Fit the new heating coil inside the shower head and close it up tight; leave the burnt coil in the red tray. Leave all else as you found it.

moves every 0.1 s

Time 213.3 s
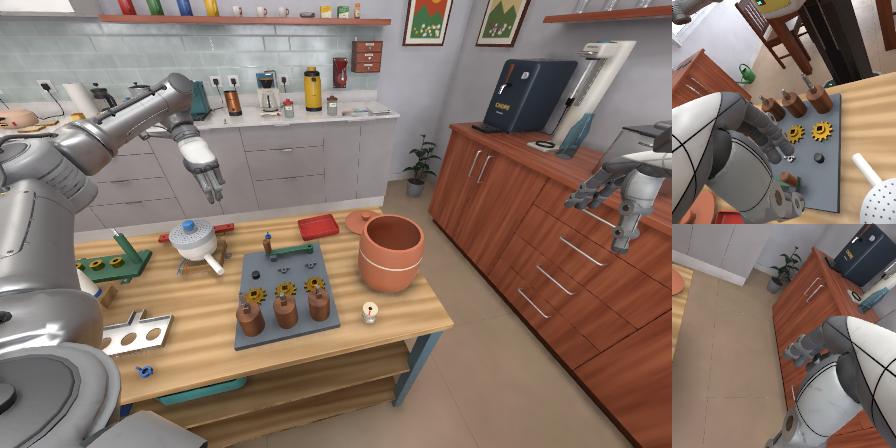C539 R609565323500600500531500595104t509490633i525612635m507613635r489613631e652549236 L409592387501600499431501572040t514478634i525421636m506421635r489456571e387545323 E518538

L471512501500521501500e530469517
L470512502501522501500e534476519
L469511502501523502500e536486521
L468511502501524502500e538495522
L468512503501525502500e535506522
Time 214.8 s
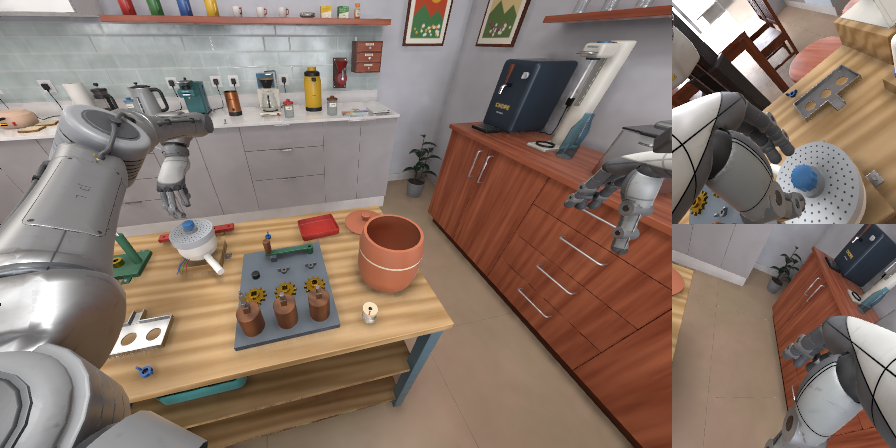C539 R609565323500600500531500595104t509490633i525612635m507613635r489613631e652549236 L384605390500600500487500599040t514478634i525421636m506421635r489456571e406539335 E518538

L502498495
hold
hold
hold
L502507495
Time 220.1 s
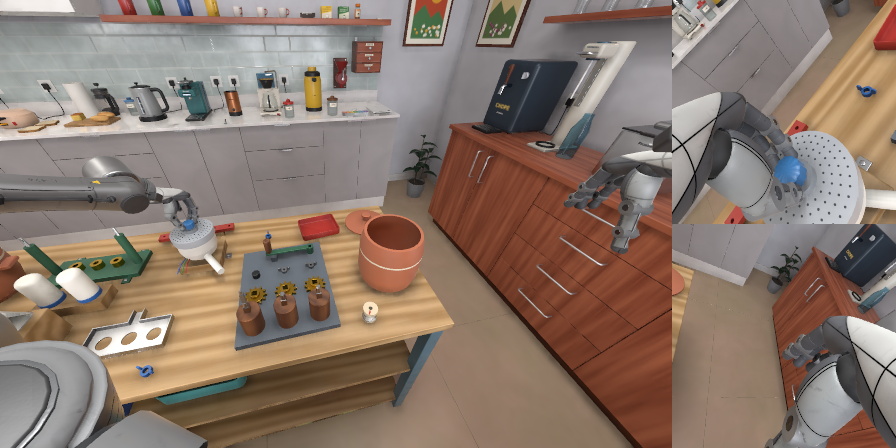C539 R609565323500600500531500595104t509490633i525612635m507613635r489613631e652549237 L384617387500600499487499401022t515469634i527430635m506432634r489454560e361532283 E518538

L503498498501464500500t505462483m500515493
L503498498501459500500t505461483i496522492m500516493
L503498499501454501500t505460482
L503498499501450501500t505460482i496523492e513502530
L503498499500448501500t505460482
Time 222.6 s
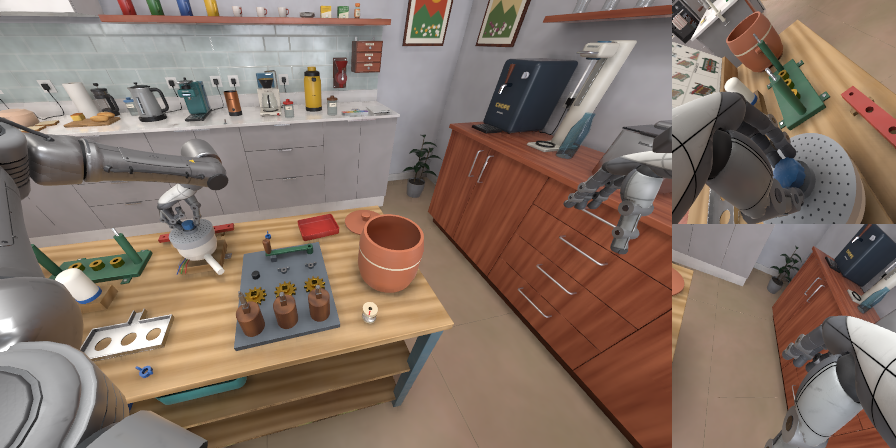C539 R609565323500600500531500595104t509490633i525612635m507613635r489613631e652549236 L384616387500600499598501518033t514474634i526424635m507426635r489454561e380535315 E518538

L500499498501551499500t499503500i500498500r500503507
L501498498501554499500m500498500r500502507
L500498498501554499500t500498500r500501505
L500499499500554499500
L501499499501554499500m500501500r500500502
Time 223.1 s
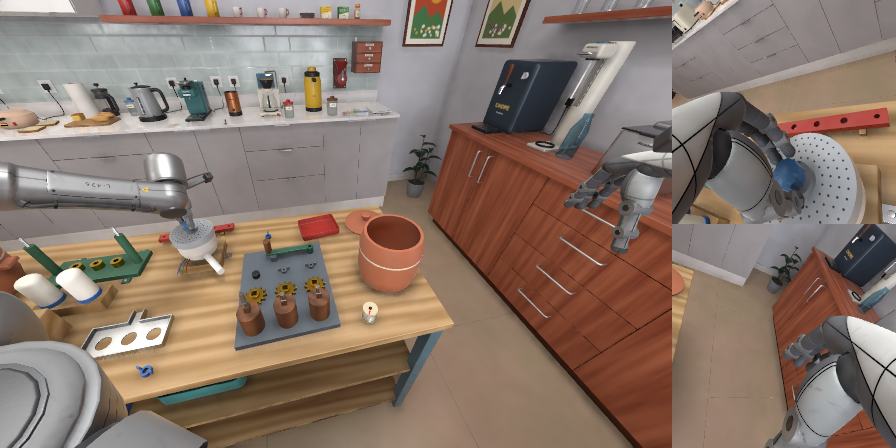C539 R609565323500600500531500595104t509490633i525612635m507613635r489613631e652549237 L385616387500600499569499427036t514475634i526423636m507423635r489457570e366533295 E518538

L501499498501554499500
L500499498501550499500
L500498498501546499500
L499498499501542499500
L499498499501536499500
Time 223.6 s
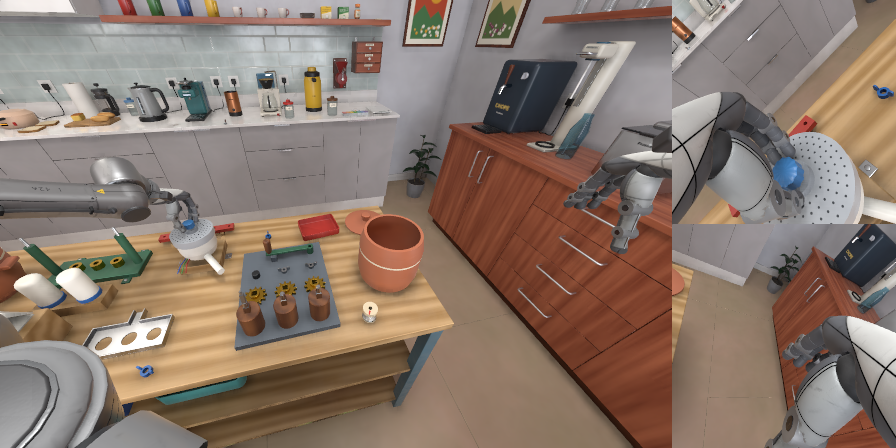C539 R609565323500600500531500595104t509490633i525612635m507613635r489613631e652549237 L385617387499600499489499401036t514475634i526423636m507423635r489457571e361532283 E518538

L499498500500532499500
L500498500500531500500
L501499499500531500500
L501499498500532500500
L501498498500533500500
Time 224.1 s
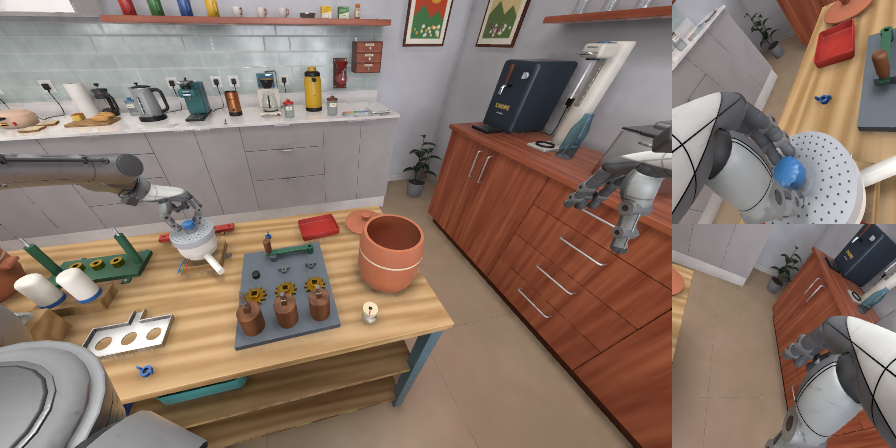C539 R609565323500600500531500595104t509490633i525612635m507613635r489613631e652549237 L384617387499600500436500423036t514475634i526423636m507423635r489457571e363532287 E518538

L502498499499538500500
L502498499499546500500
L501499499499552499500e527517551
L501500499499554499500
L501499499499555500500
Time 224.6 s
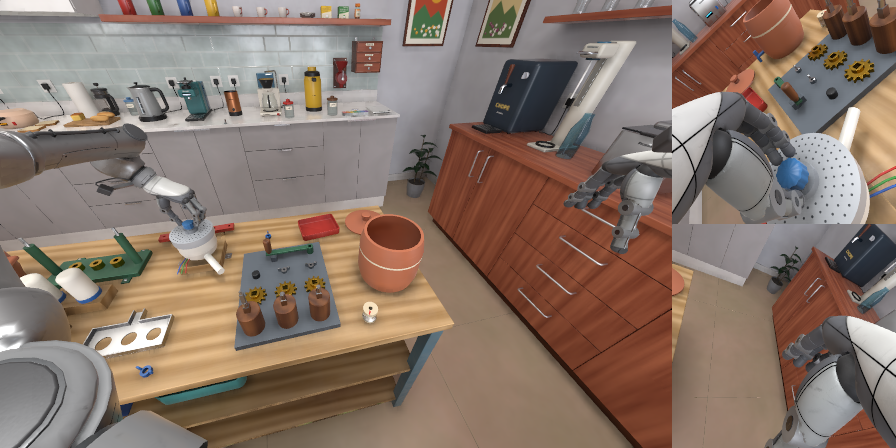C539 R609565323500600500531500595104t509490633i525612635m507613635r489613631e652549237 L385616387501600502400501501036t514475634i526423636m507423635r489457571e373538307 E518538

L500500497498554502500
L500500497498554502500e548523548
L501499497498554502500
L501499497499554502500e540512532
L500499496499554502500
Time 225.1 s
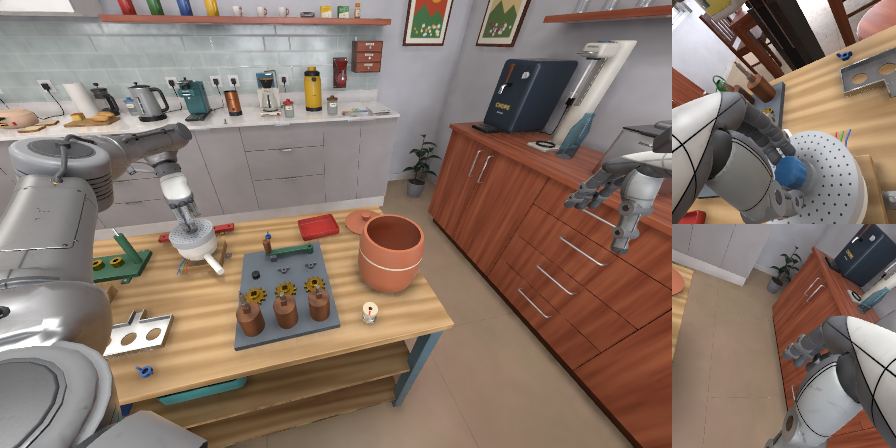C539 R609565323500600500531500595104t509490633i525612635m507613635r489613631e652549236 L385617387502600502447500585036t514475634i526423636m507423635r489457571e392548328 E518538

L500498497499546502500
L500498497499533502500
L500499497499519502500e507497505
hold
hold
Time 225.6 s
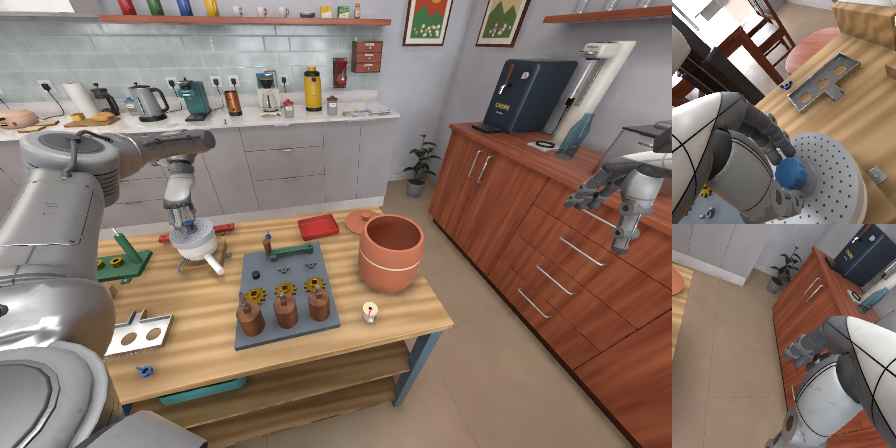C539 R609565323500600500531500595104t509490633i525612635m507613635r489613631e652549236 L385616387501600500487500599036t514475634i526423636m507423635r489457571e395546330 E518538

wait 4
L500499498
hold
hold
L500498498
hold
Lt500499500i500503499m500501500
Lt501496500i500506499m500505500
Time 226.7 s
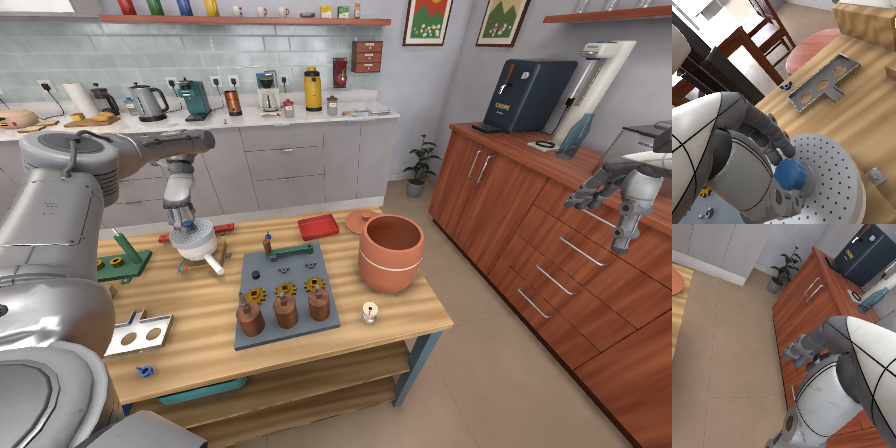C539 R609565323500600500531500595104t509490633i525612635m507613635r489613631e652549236 L384616387500600500487500599034t514475634i526425635m507424635r489457571e395546330 E518538

L500499498500498500500t501492501i500506500m500508501
Lt501491500m500506500
L500499498500498500500t500501500i500504500m500505500
L500499498500498500500t501493498i499503499
L501500498500497500500t502481495i499508498m499509497r500499498
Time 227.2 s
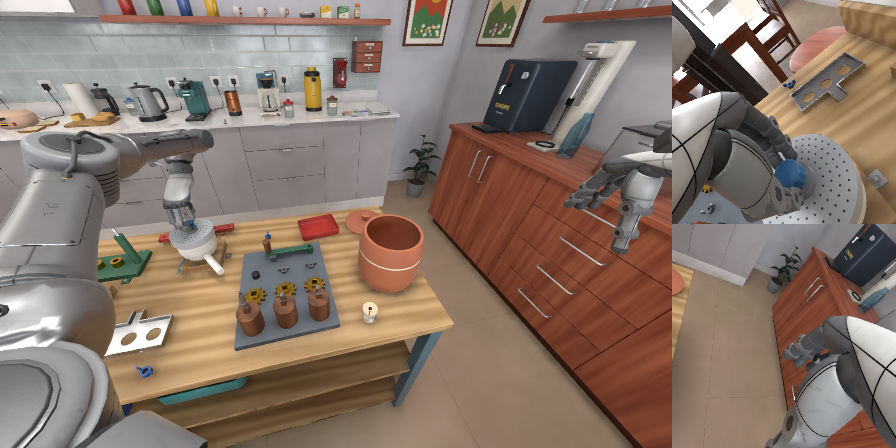C539 R609565323500600500531500595104t509490633i525612635m507613635r489613631e652549236 L384616387500600500483500599026t515472634i526430635m507430636r489457571e395547330 E518538

L501499499500494500500t503469490i498512496m499513494r500500497
L500499499500489500500t503469490i498513496m499513494r500500497
L500499498500472500500t503474492i498511497m500512495r500500497
L500499497500455501500t502477493i498510497m500511496r500500497
L500499497500447500500t502474491i498512496m500512495r500500497e483497487
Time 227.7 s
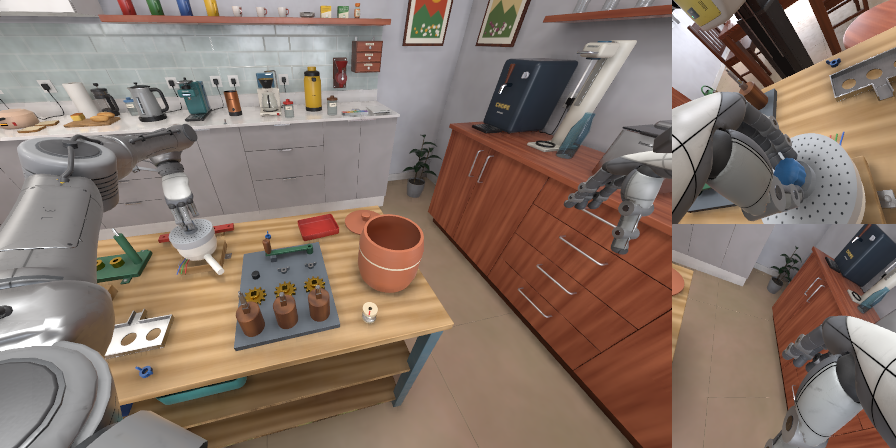C539 R609565323500600500531500595104t509490633i525612635m507613635r489613631e652549236 L384616387499600500437500578024t515470634i526430635m507430635r489456566e394548329 E518538

L500499498501445500500t503471490i498513496m499513495r500499497
L500499498501445500500t503468488i498514495m499515493r500499497
L500499497501444499500t503469488r500499497e459480458
L500499498501444499500t503469488r500499497
L501499498501445499500t503469488
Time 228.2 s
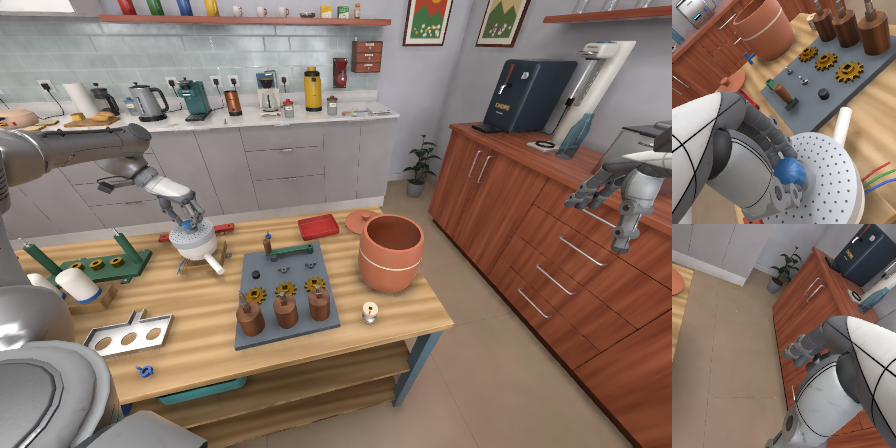C539 R609565323500600500531500595104t509490633i525612635m507613635r489613631e652549237 L384616387499600499401498486023t515469634i526430635m507430635r489455561e375539310 E518538

L501499497501445499500t503469489r500499499
L500499497501446500500t503469488m499514494r500499499
L500499497501454500500t503469488
L501499498502463500500t502470489i497515495
L501499498502468500500t502470489i497516495m500515494
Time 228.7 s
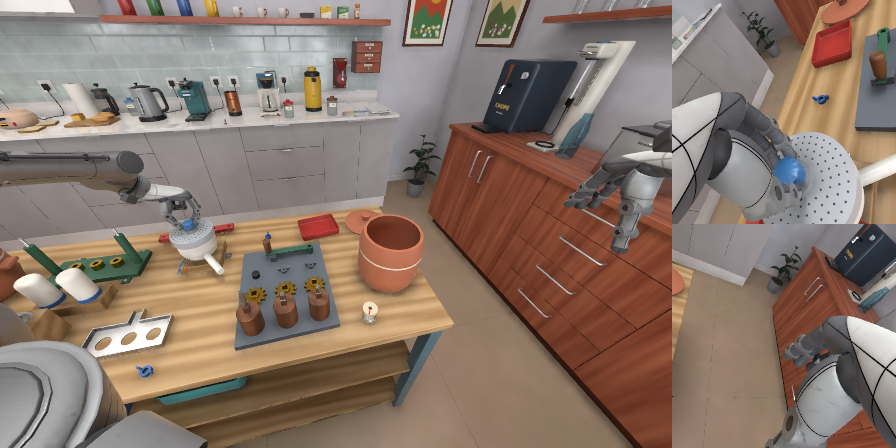C539 R609565323500600500531500595104t509490633i525612635m507613635r489613631e652549237 L384616387499600498445498416023t515469634i526430635m506430635r489454560e363532288 E518538

L501499498502469500500t502470489
L501499498501470500500t502470489
L501499498501470500500t502470489
L501499498501469500500t502470489
L501499498501463500500t502470489
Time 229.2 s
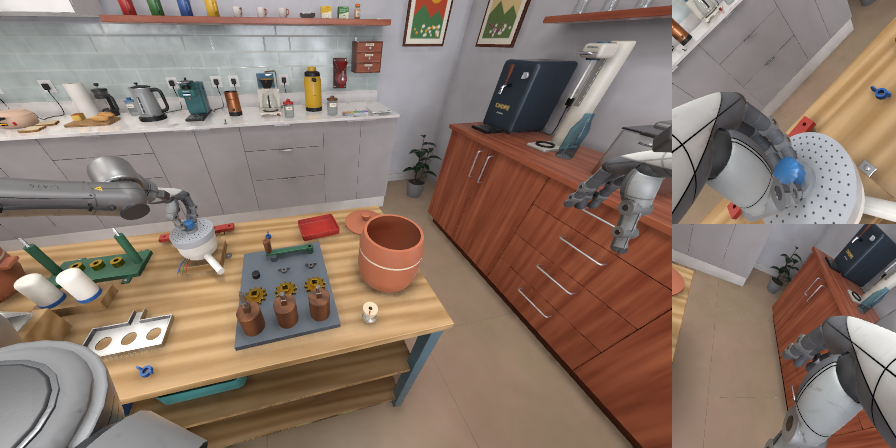C539 R609565323500600500531500595104t509490633i525612635m507613635r489613631e652549237 L384616387500600499501499400023t515469634i526429635m506430635r489454560e361532282 E518538

L501499498501456501500t502470489
L501499499501451501500t502470489e510501524
L501499499501448501500t501471489
L501499499500446501500t501470489
L500499499500445501500t501470489
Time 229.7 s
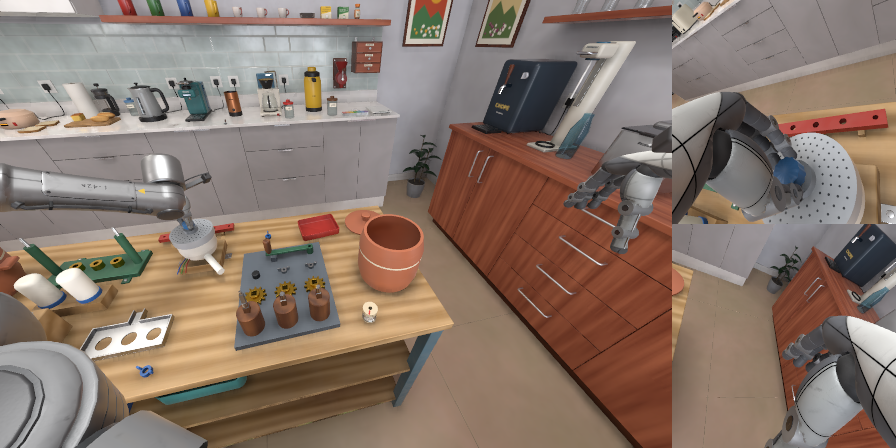C539 R609565323500600500531500595104t509490633i525612635m507613635r489613631e652549237 L384616387501600500581500442023t515469634i526430635m506430635r489454560e366532294 E518538

L500499499499445501500t501470489e529502546
L500499499499444501500t501470489
L500499499499444501500t501469489
L500499498499445501500t501469489i498515495e535505541
L500498498499454500500t501469488
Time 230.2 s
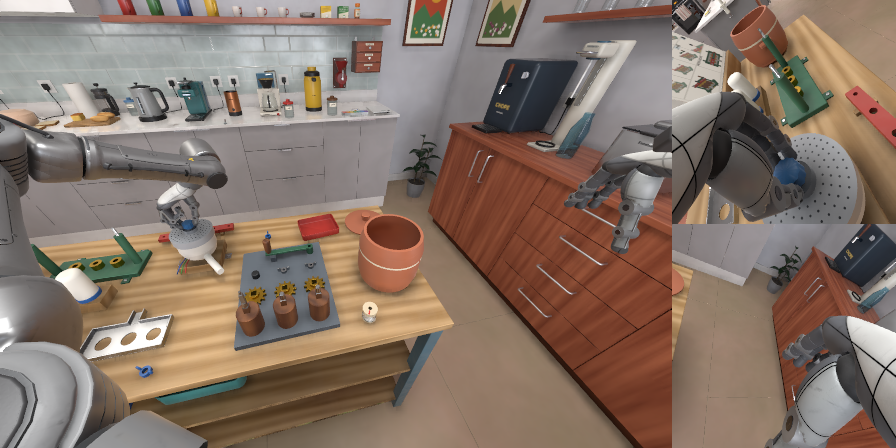C539 R609565323500600500531500595104t509490633i525612635m507613635r489613631e651549237 L384616387500600501592499538023t515470634i526430635m506431635r489454560e380534315 E518538

L500497498499469500500t501469488
L500496498499483500500t501469488
Lt501469488
Lt501469489
Lt501469489
Lt501470489i498514495m500513494
Lt500485496i499507498m500507498
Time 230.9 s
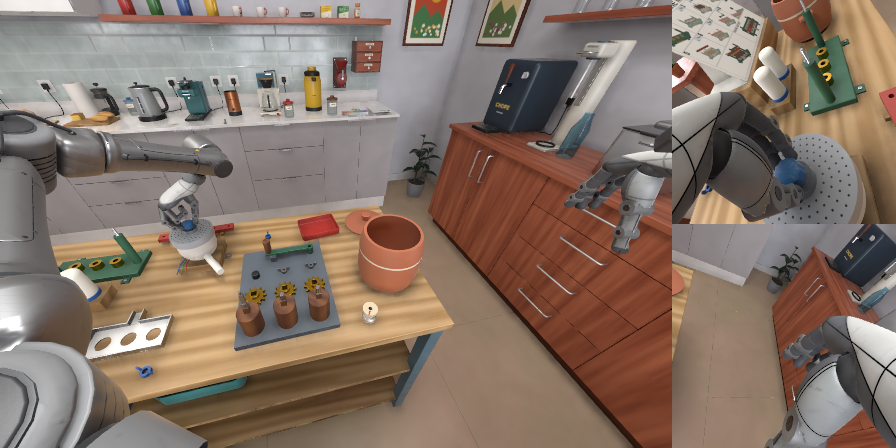C539 R609565323500600500531500595104t509490633i525612635m507613635r489613631e652549236 L384616386500600500582500558023t515470634i526431635m507431635r489454560e385535319 E518538

L500497498499502500500t500500499i499500500m499500500
Lt500501500i500499500m500499500
L501498498500502500500i500499500
L501499499500505500500t500499500i500499500m500499500
L501500499500508500500t500500499i500498500m500498500
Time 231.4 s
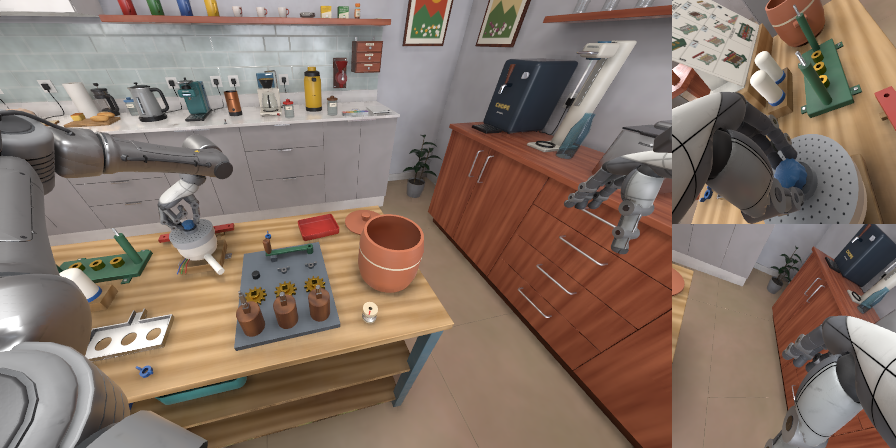C539 R609565323500600500531500595104t509490633i525612635m507613635r489613631e652549236 L384616387500600500585500553028t515473634i526429635m506429636r489454560e385535319 E518538

L500500499500521500500t499504500i500495500m500494500r500501501
L500500499501539500500i500495500r500502505
L500499498501551500500r500503507
L500498497500555499500t500501500r500502507e472494465
L501499498500556499500t500499500r500501506
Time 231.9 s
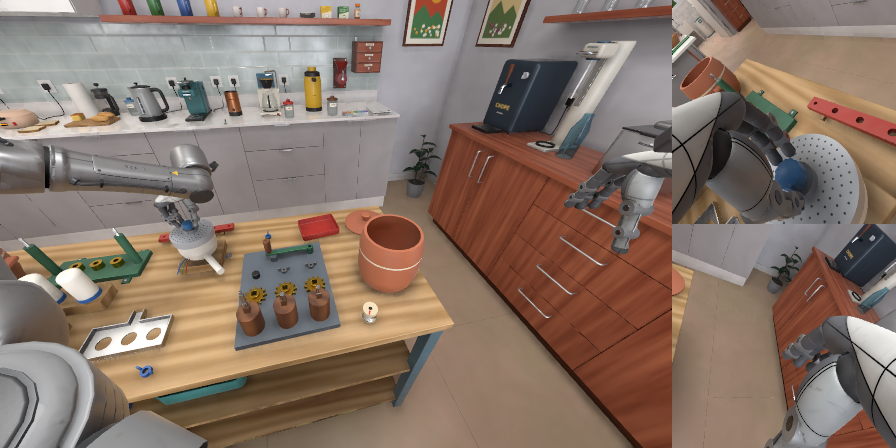C539 R609565323500600500531500595104t509490633i525612635m507613635r489613631e652549237 L384616387500600499597500476037t514476634i526423635m507423636r489457568e374533307 E518538

L501499499501556499500r500500504
L501499498501556499500
L500499498501556499500
L500499498501554499500r500500501
L500499498501551499500
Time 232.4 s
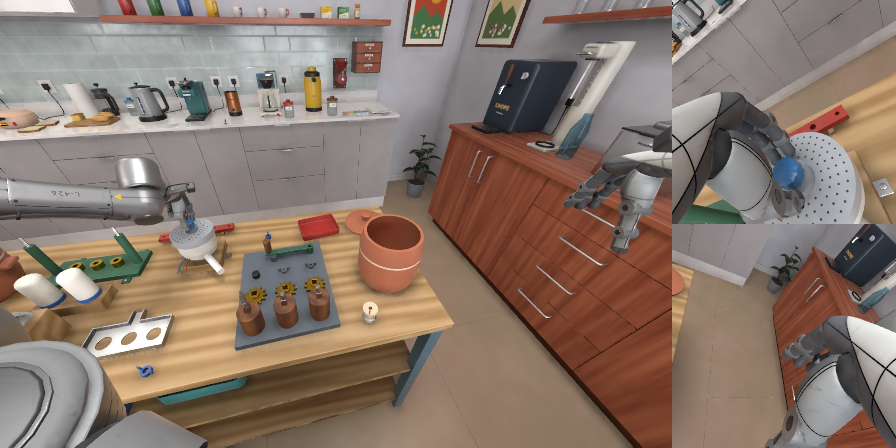C539 R609565323500600500531500595104t509490633i525612635m507613635r489613631e652549237 L385616387499600499531499405036t514476634i526423635m507423636r489457571e362532286 E518538

L500499499500546499500
L499498500501539499500
L499498500501533499500
L499498499501531499500
L500498499500531500500
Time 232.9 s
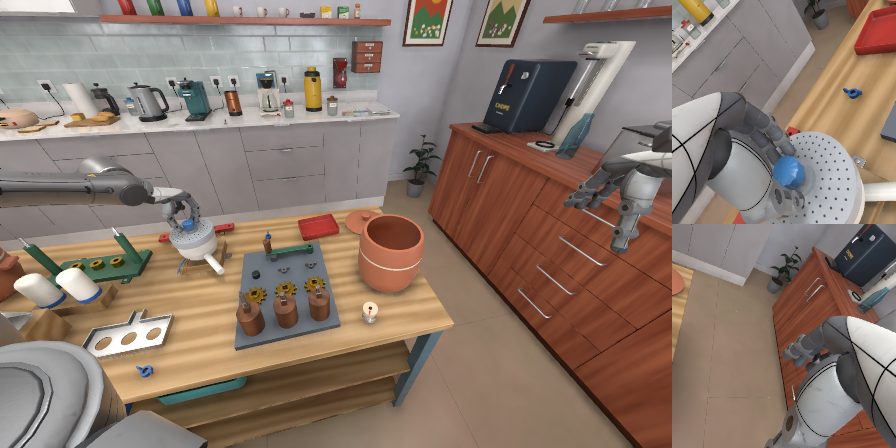C539 R609565323500600500531500595104t509490633i525612635m507613635r489613631e652549237 L384616387500600500464500407036t514476634i526423635m507423636r489457571e361531283 E518538

L501498499500530500500
L502498499499531500500
L501498499499533500500
L501499499499541500500
L501499499499549499500e522514545
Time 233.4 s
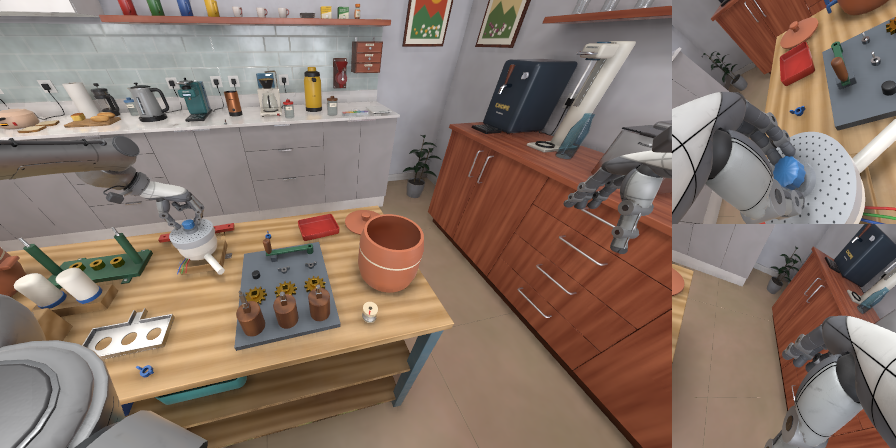C539 R609565323500600500531500595104t509490633i525612635m507613635r489613631e652549237 L384616387499600500414499449036t514476634i526423635m507423636r489457571e366533294 E518538

L502499499499554499500
L502499499499556500500
L501500498499556501500e541524555
L500499497499556501500
L500498497498556501500
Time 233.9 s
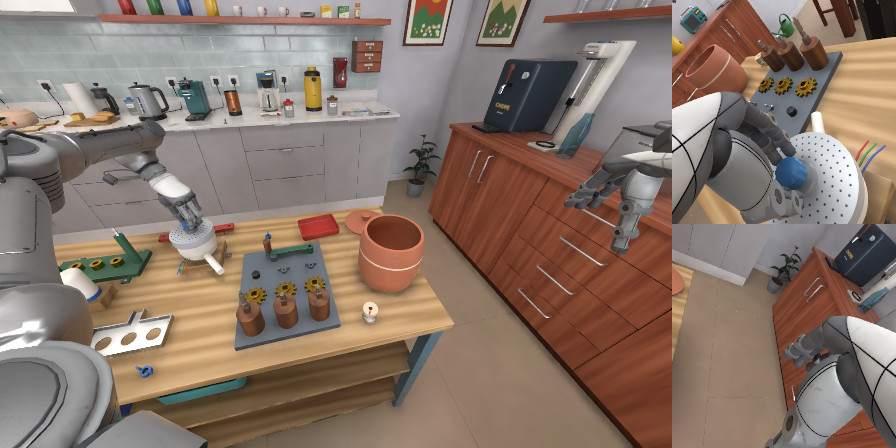C539 R609565323500600500531500595104t509490633i525612635m507613635r489613631e652549236 L384616387501600502412500548036t514476634i526423635m507423636r489457571e382544319 E518538

L501500497498555502500e545520539
L501500497498555502500e539510529
L500498497499553502500
L500498497499541502500
L500499497499526503500
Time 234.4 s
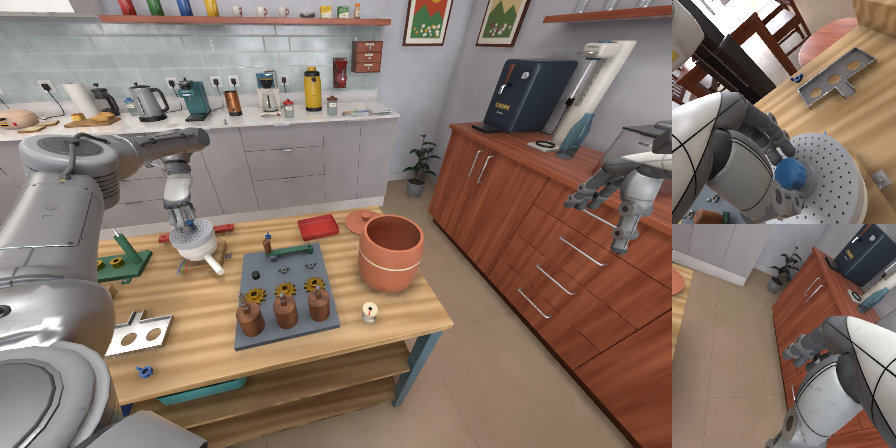C539 R609566323500600500531500595104t509490633i525612635m507613635r489613631e652549236 L384616387501600500481500598036t514476634i526423635m507423636r489457571e395548329 E518538

L500499498499512502500
hold
L500499498500501501500
hold
L500498498
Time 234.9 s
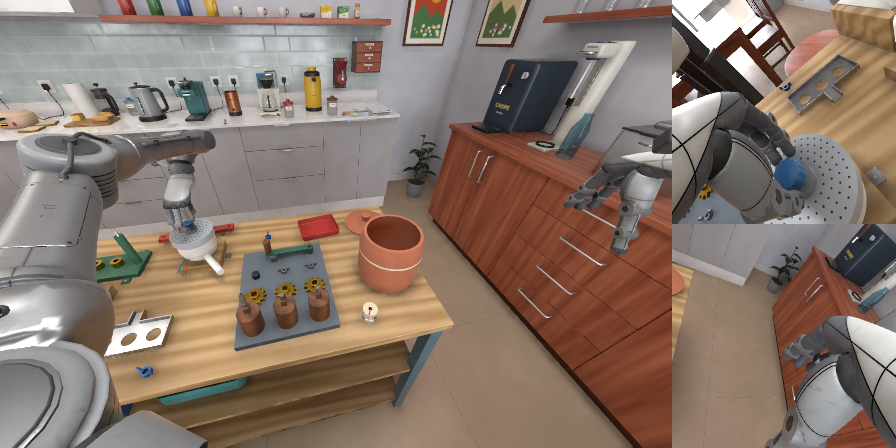C539 R609566323500600500531500595104t509490633i525612635m507613635r489613631e652549236 L384616386500600500488500599036t514476634i526423635m507423636r489457571e395547329 E518538

L500498498500499500500t500498500i499502500m500502500
Lt501494500i499505500m500506500
L500499499500498500500i500509500
L500499499500497500500t501495500i500505500m500506500
L501499498t500501500i500505500m500506500e506501504
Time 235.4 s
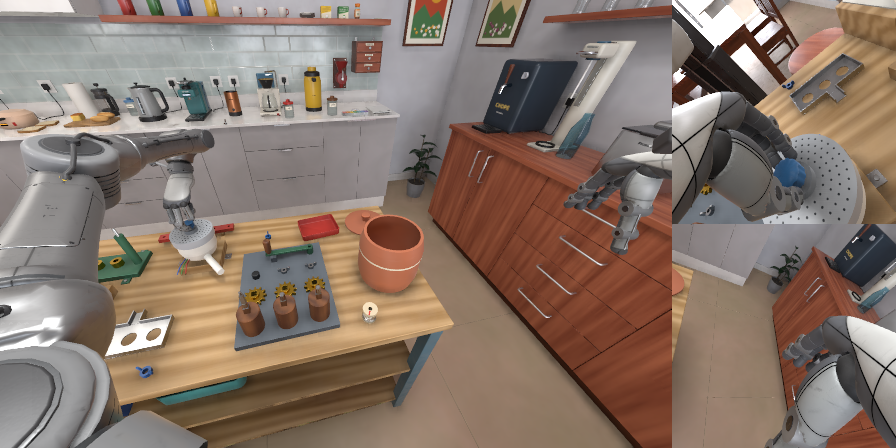C539 R609566323500600500531500595104t509490633i525612635m507613635r489613631e652549236 L384616387500600500484500599027t515472635i526429636m507429636r489457571e395547330 E518538

L501499498500498500500t501493498i499503499m500504498e507500504
L501499498500497500500t502480494i499508497m500508496r500500497
L500499499500495500500t503469489i498513495m499512494
L500499498500489500500t502475493i498510497m499510496r500500497
L500498498500472500500t502478493i498510497r500500497
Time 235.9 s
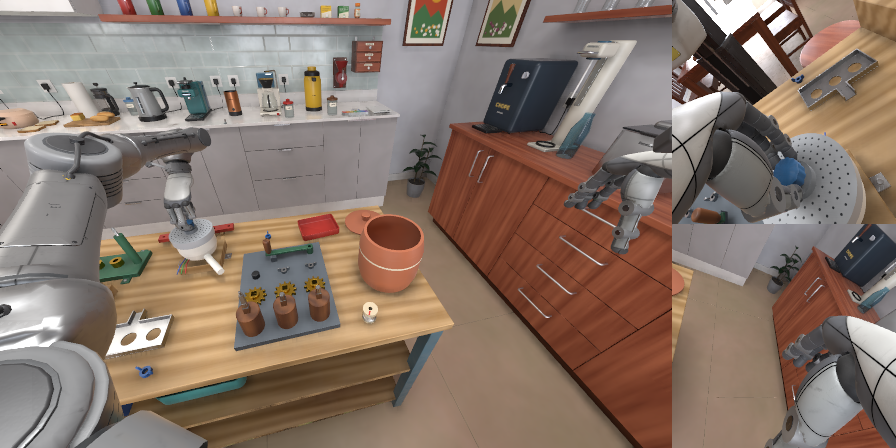C539 R609565323500600500531500595104t509490633i525612635m507613635r489613631e652549236 L384616387500600500470500595024t515470634i526430635m506430635r489457568e396547330 E518538

L500498497501455500500t502479494m500509496r500500497
L500499497501447500500t502476492i498512496m500511495r500500497e481497489
L500499497500446500500t502473491i498514496m500512495r500499497
L500498498500446500500t503470489i498515495m500513494r500499497
L500498498500446499500t503470489m500513495r500499497
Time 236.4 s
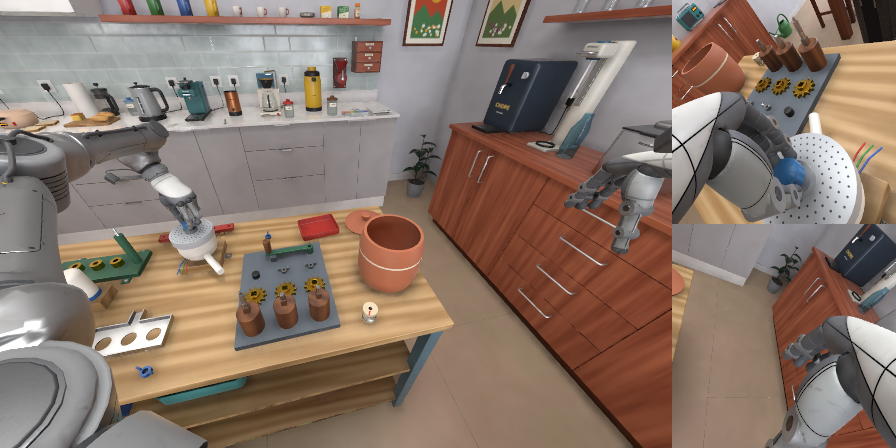C539 R609565323500600500531500595104t509490633i525612635m507613635r489613631e652549236 L384616387499600499404499529023t515470634i526430635m506430635r489456563e383544320 E518538

L500498498501445499500t503470489r500499497
L501498497501445499500t502470489
L501498497501446500500t502471489r500499499
L500499498501447500500t502470489r500498499
L501499497502454500500t502471489
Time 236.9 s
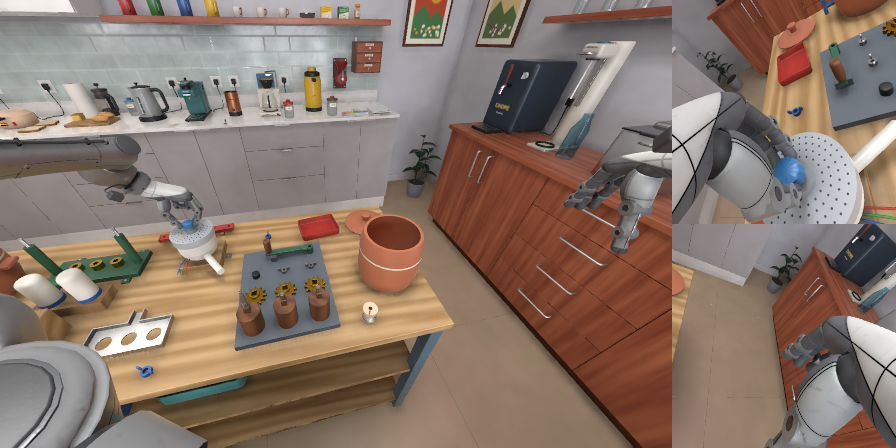C539 R609565323500600500531500595104t509490633i525612635m507613635r489613631e652549237 L384616387499600498424498435023t515469634i526430635m506430635r489454560e366534295 E518538

L501499497502462500500t502471489
L500499498502466500500t502471489m500514494
L501499498501468500500t502471490
L501499498501469500500t502472490i497516495
L501499498501470500500t502472490
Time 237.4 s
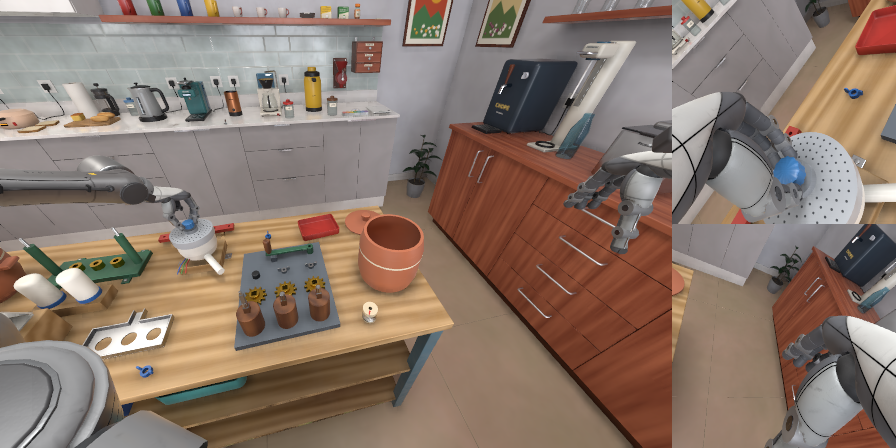C539 R609565323500600500531500595104t509490633i525612635m507613635r489613631e652549237 L384616387500600498476499403023t515469634i526430635m507430635r489453560e361531283 E518538

L502499498501469501500t502471489
L502499498501463501500t502471489
L501499498501458501500t502471490
L501499499501454501500t502472490
L501499499501449501500t502472490e512503529
